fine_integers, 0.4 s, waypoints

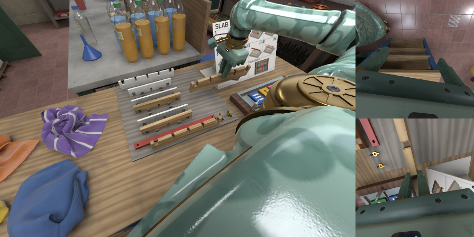R 316 -536 971, 7 -3 -100, 92 -40 8, 14. L 204 578 1012, 1 0 -100, 58 82 1, 110. Base. Head -48 54. Camera 137 -54 1310, 39 -44 -81, -74 -67 0
31608,-53639,97143,25706,16899,641,1354,20443,57817,101220,9443,29845,31,11000,0,0,0,-8365,9434

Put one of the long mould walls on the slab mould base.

21809,-64708,97065,25441,16863,802,0,20443,57805,101250,9446,29850,37,11000,-7,-14,-1,-8356,9432
